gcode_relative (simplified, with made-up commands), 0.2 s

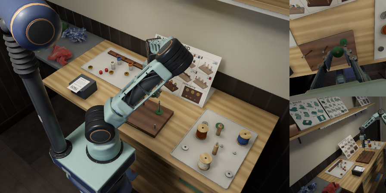R 454 64 168, 0 0 -100, 5 -100 0, 43. Base. Camera -345 -496 1103, 56 43 -71, 60 -80 -1

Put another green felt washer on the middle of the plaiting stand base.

G91 G1 X-2.3 Y39.4 Z0.1 A0.0 B0.0 C0.0 S38.0
